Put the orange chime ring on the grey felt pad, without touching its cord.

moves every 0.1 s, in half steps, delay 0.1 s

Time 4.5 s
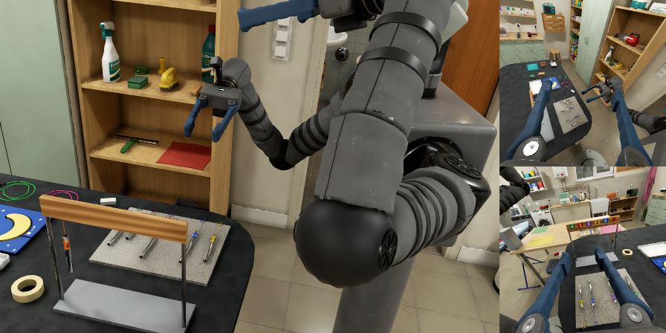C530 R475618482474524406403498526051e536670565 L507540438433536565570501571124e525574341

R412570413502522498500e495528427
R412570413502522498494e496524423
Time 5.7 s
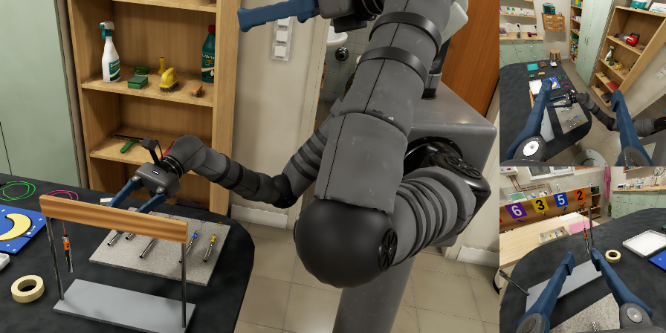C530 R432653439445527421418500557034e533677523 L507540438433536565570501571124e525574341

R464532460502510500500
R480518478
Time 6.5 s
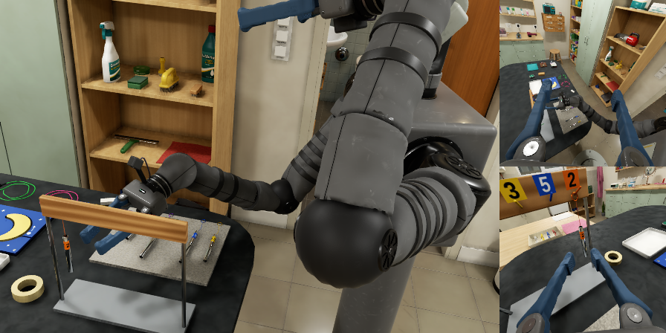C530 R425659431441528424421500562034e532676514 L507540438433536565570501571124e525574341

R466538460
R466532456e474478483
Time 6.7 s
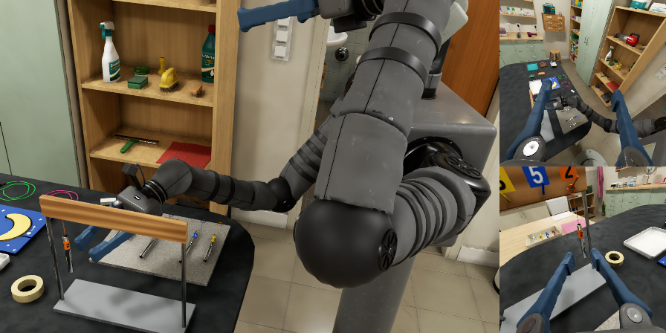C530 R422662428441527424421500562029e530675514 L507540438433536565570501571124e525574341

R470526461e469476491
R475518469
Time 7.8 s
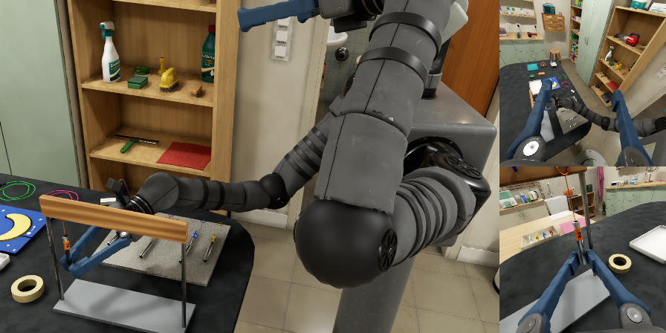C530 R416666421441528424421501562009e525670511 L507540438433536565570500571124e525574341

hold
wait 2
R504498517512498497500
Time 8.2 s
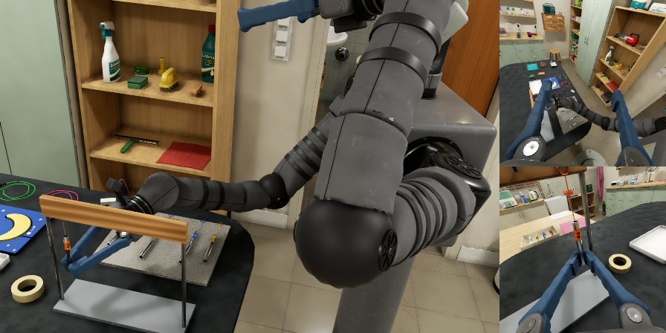C530 R416666421441528424421501562008e525670511 L507540438433536565570500571124e525574341

R509492535523496494500
R514476560535494489500e446466577
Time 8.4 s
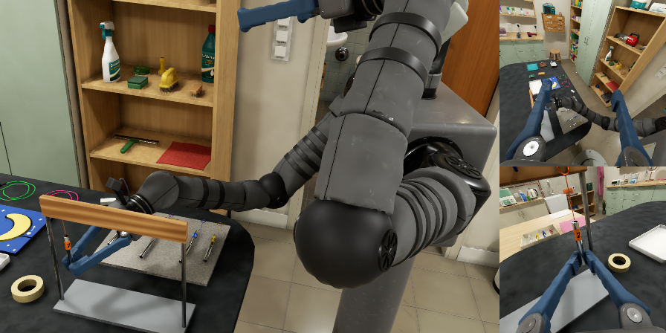C530 R417666422441530425421499561008e525670511 L507540438433536565570500571124e525574341

R517460574542494486500e421436607
R520440580546494483500e397398628
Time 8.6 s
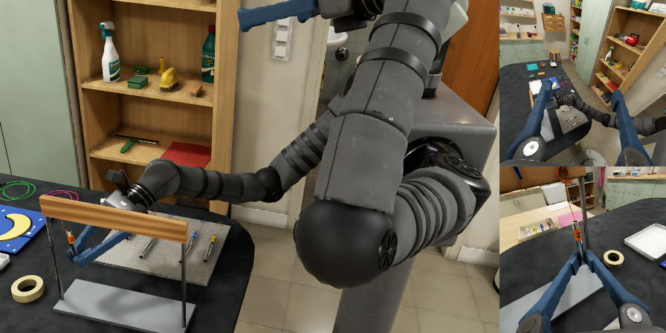C530 R418664427443539427420495560008e522668516 L507540438433536565570500571124e525574341

R520424582548494483500e386358629
R518408580550494481500e386320615
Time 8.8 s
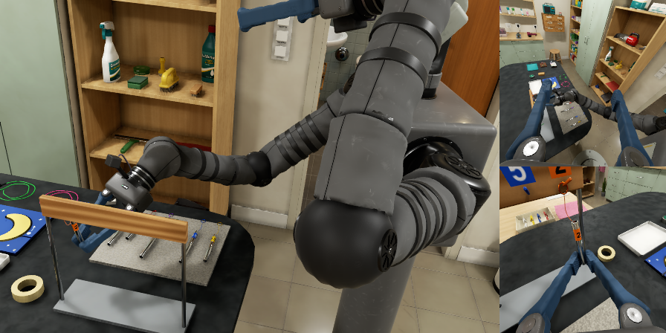C530 R420659433446550433419491558008e514662526 L507540438433536565570500571124e525574341

R518400576550494481500e396292594
R516398576550494481500e417288566
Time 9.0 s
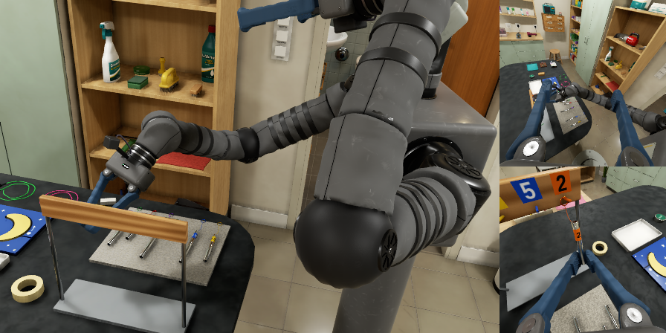C530 R421651440450562440418487555008e505649536 L507540438433536565570500571124e525574341

R516402580548494481500
R517414586548494481500
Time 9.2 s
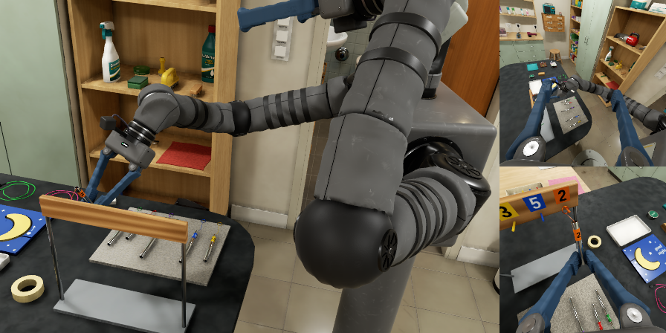C530 R423643446454572448416483552008e497632543 L507540438433536565570500571124e525574341

R521430593548496481500
R535452592548496483500
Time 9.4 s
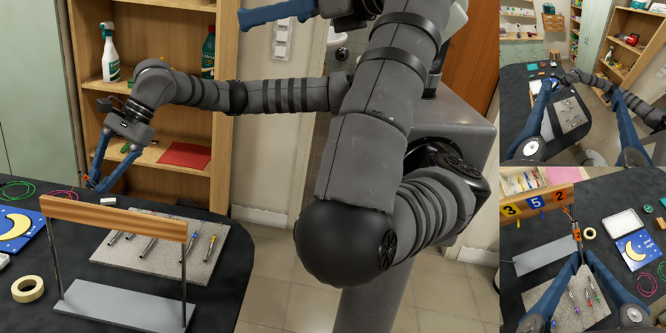C530 R424636453458581458414481548008e493617546 L507540438433536565570500571124e525574341

R549476587546496483500
R565502575546494483500
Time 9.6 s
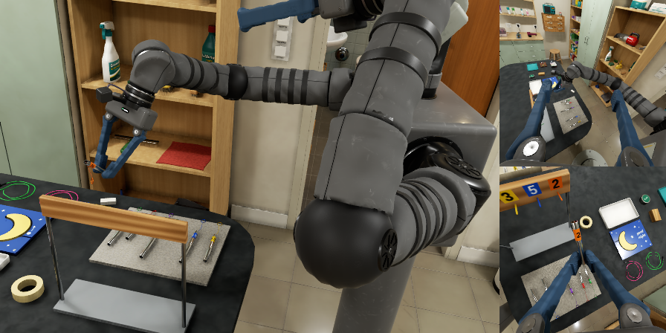C530 R427632461463587469413479544008e492606547 L507540438433536565570500571124e525574341

R574524566546494483500
R583544553546494485500
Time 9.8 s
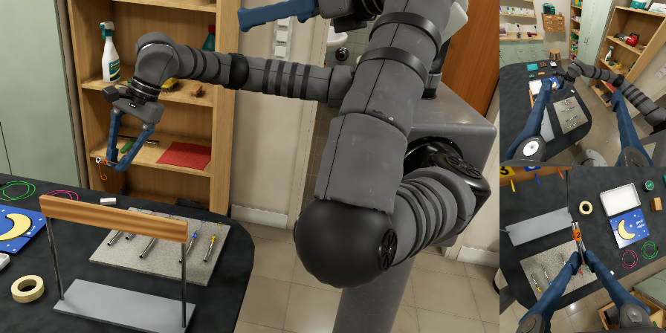C530 R433633467467592480411477540008e492600549 L507540438433536565570500571124e525574341

R586560543544496484500
R587574531544496484500
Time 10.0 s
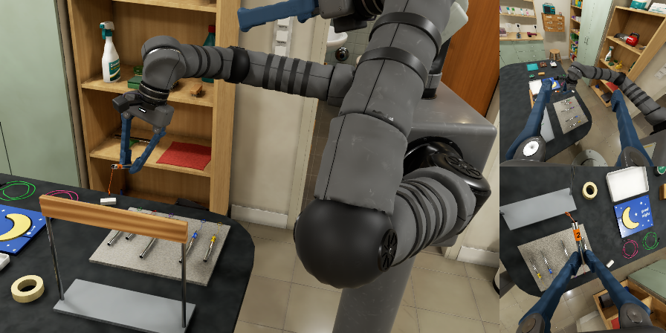C530 R439636471471595491410476536008e493595550 L507540438433536565570500571124e525574341

R586584523544496482500e493490465
R581590516546496483500e489498449
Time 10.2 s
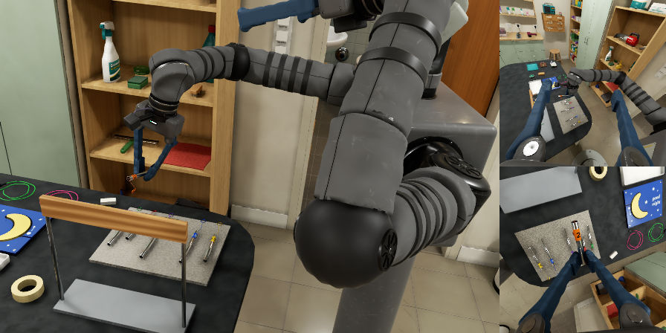C530 R447643474475597503408476532008e493593550 L507540438433536565570500571124e525574341

R573592511544494484500
R560590506544494486500
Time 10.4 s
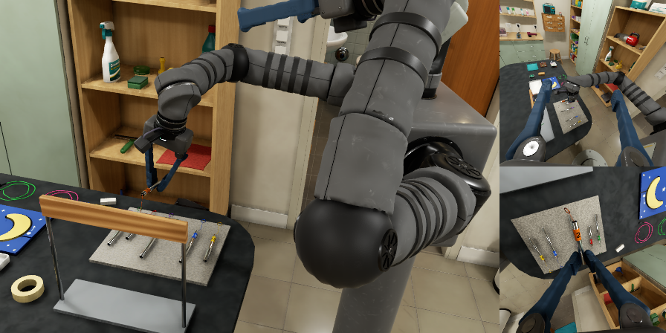C530 R453650475480597515407476527008e492593546 L507540438433536565570500571124e525574341

R546582503540496486500e492490421
R528568501535496487500
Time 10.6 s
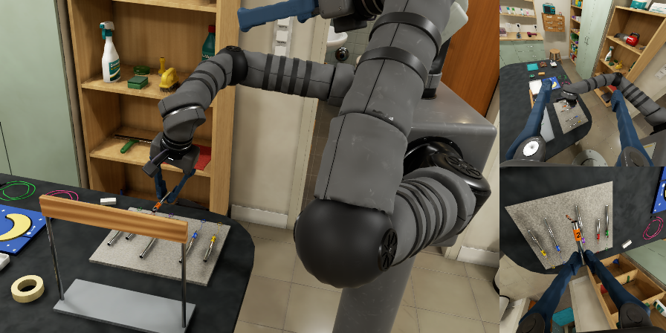C530 R459658475484595527405477523008e491593540 L507540438433536565570501571124e525574341

R514552499527498491500
R506532501517498494500
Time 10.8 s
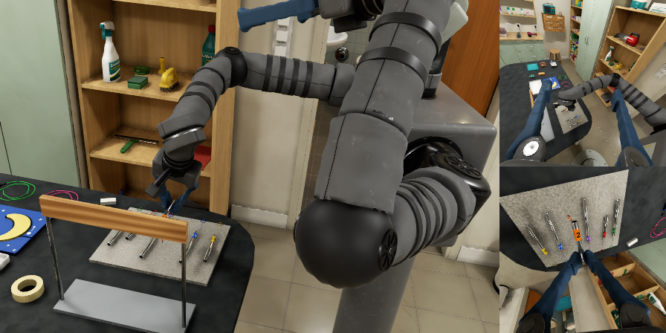C530 R461664475487592537404478520008e490592533 L507540438433536565570500571124e525574341

hold
R502506500
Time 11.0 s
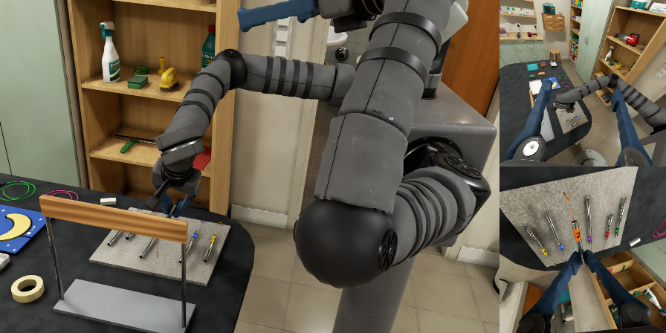C530 R461666476488591541404479518008e490592529 L507540438433536565570500571124e525574341

hold
hold
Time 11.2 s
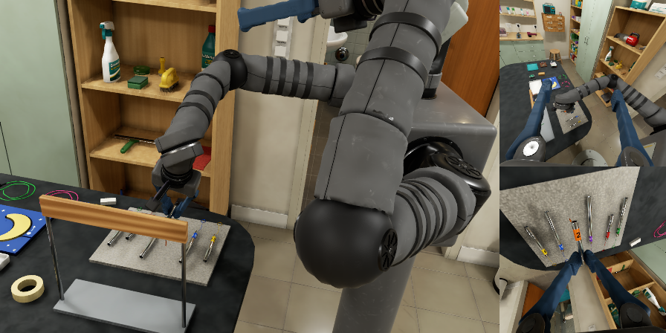C530 R461667476488590541404480518008e490592528 L507540438433536565570501571124e525574341

hold
hold
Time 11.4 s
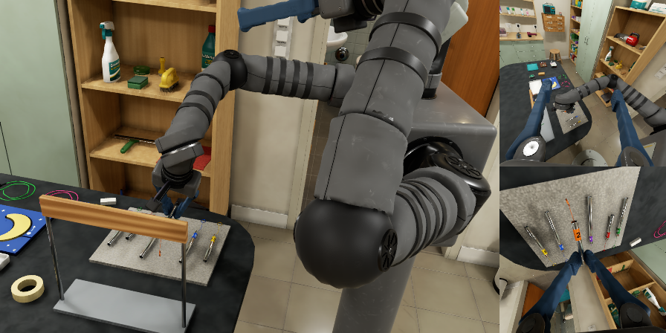C530 R461667476488590541404480518008e490592528 L507540438433536565570501571124e525574341

hold
hold
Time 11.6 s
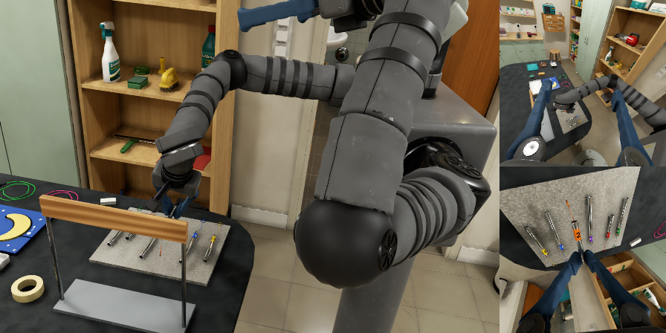C530 R461667476488590541404480518008e490592528 L507540438433536565570500571124e525574341

hold
hold
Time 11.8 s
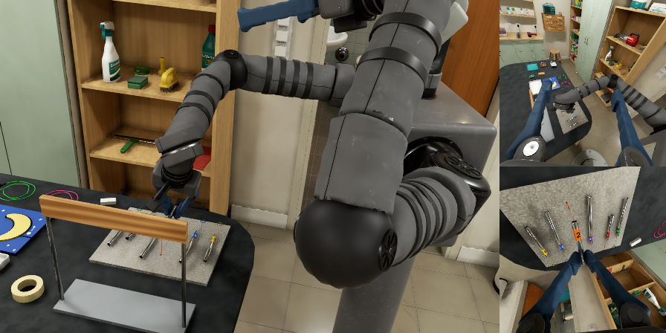C530 R461667476488590541404480518008e490592528 L507540438433536565570500571124e525574341

hold
hold
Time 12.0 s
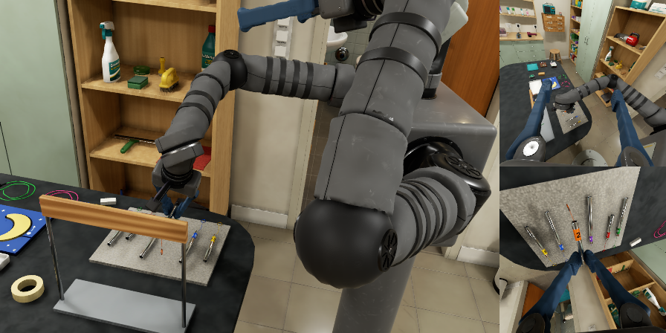C530 R461667476488590541404480518008e490592528 L507540438433536565570500571124e525574341

R500522500
R500542502
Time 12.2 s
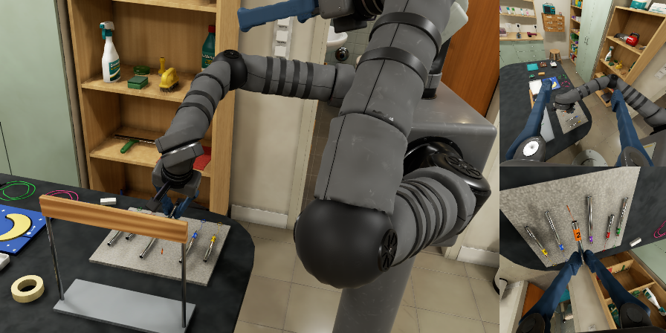C530 R461667476488590541404480518008e490592528 L507540438433536565570500571124e525574341

R503562512
R505568527500500502500
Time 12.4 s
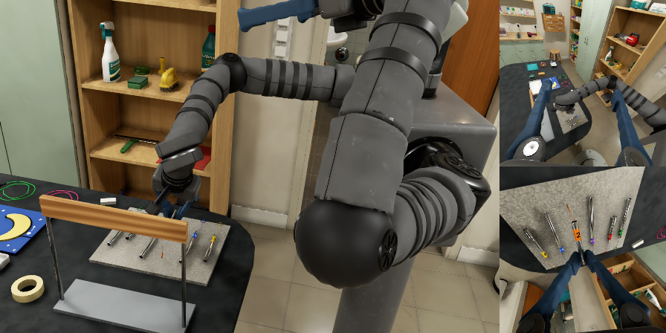C530 R461671476489590541404480518008e490594528 L507540438433536565570500571124e525574341

R510566543
R511558555
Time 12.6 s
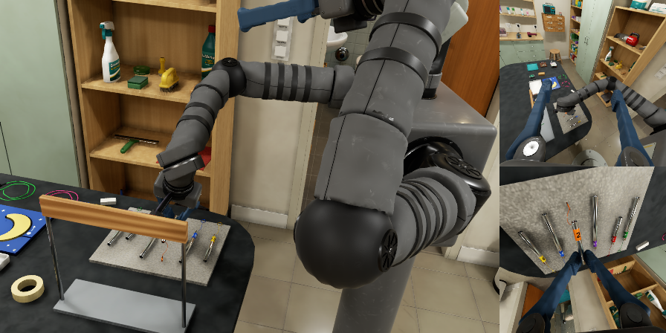C530 R462677478488590541404479518008e490598529 L507540438433536565570500571124e525574341

R512546562
R512536560
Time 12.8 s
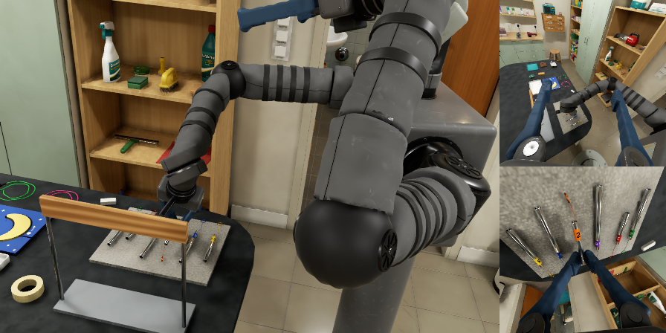C530 R463681483488590541404479518008e490601533 L507540438433536565570500571124e525574341

R511526551e506504543
R508518539e505494531
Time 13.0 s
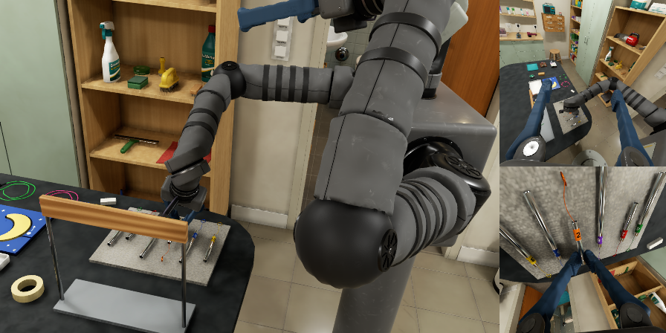C530 R464684488488590541404479518008e490602538 L507540438433536565570500571124e525574341

R505512527
R503508514
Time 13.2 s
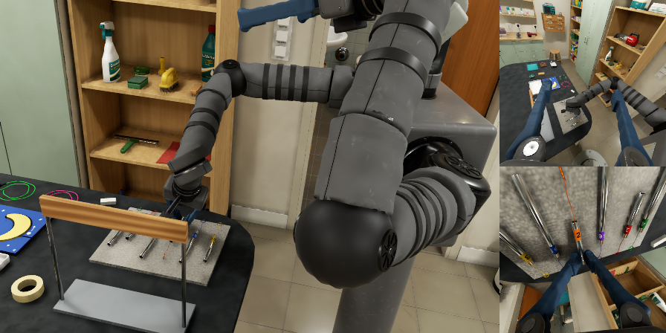C530 R464686491488590541404479518008e491602541 L507540438433536565570500571124e525574341

hold
R502502502
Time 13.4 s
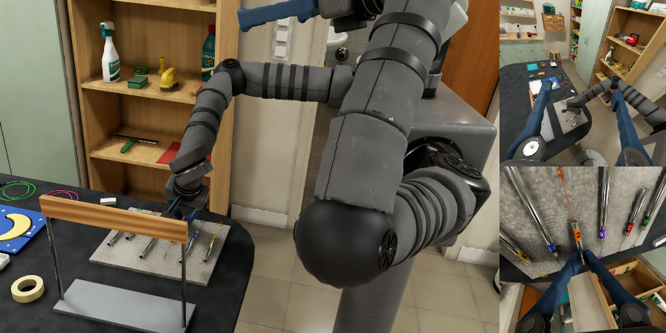C530 R465686492488590541404479518008e491602543 L507540438433536565570500571124e525574341

hold
hold
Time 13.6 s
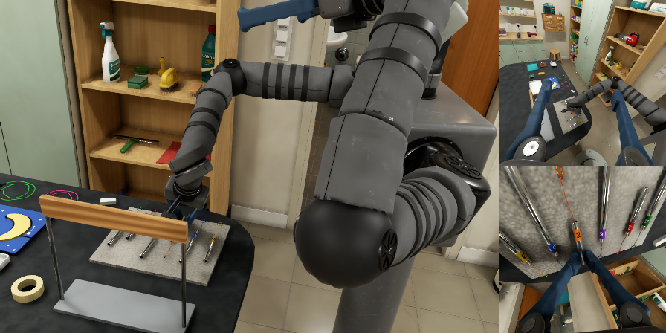C530 R465687492488590541404479518008e491602543 L507540438433536565570500571124e525574341

hold
R500500500500500500513
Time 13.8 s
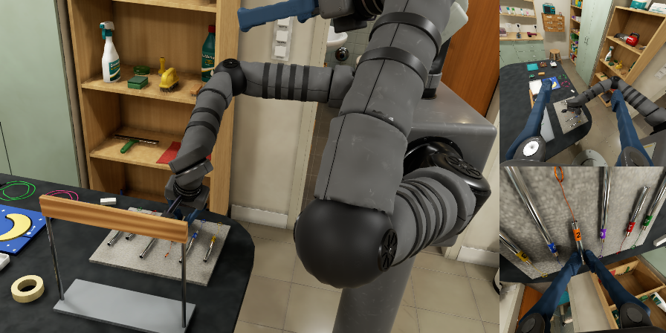C530 R465687492488590541404479518008e491602543 L507540438433536565570500571124e525574341

hold
hold
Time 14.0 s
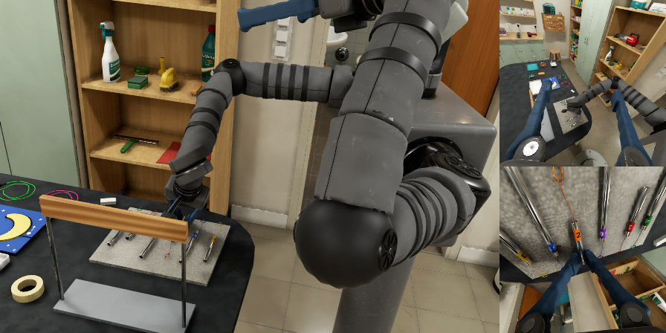C530 R465687492488590541404479518008e491602543 L507540438433536565570500571124e525574341

hold
hold
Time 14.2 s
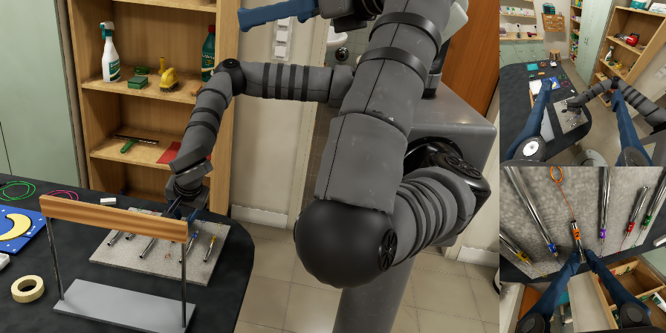C530 R464686492487590541404478518020e491602543 L507540438433536565570500571124e525574341

hold
R502502500
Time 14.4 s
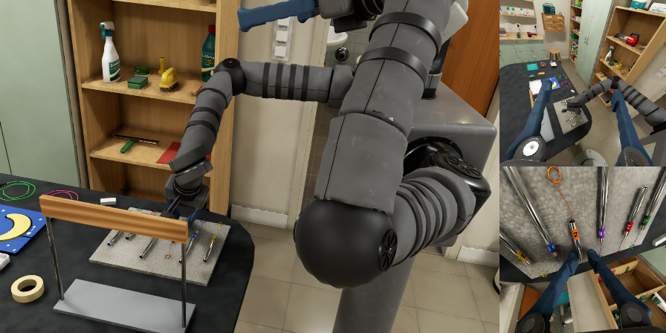C530 R465686492488590541404478518021e491602543 L507540438433536565570500571124e525574341

R502488500
R502468500500500500505
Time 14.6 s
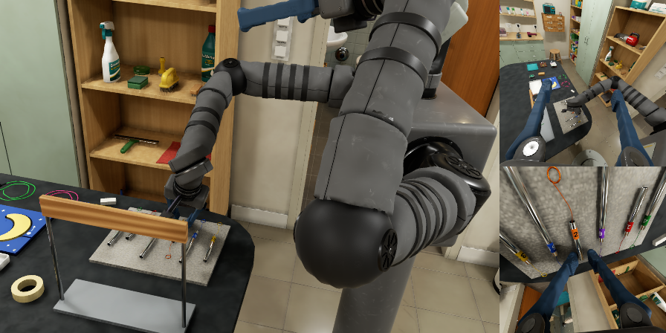C530 R465686492488590541404479518021e491602543 L507540438433536565570500571124e525574341

R502438500492498501500
R506414499479494504517
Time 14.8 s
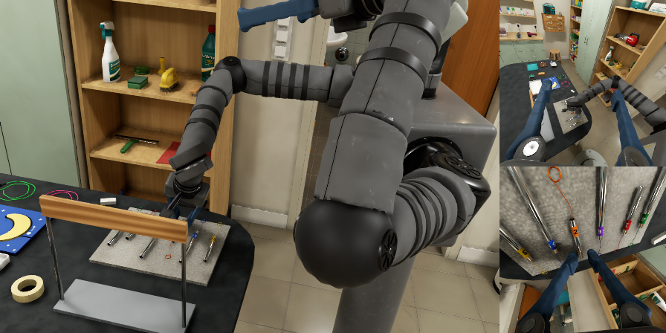C530 R465683492488590541404479518021e491600543 L507540438433536565570500571124e525574341

R510396499467492505500
R516390500459492506524
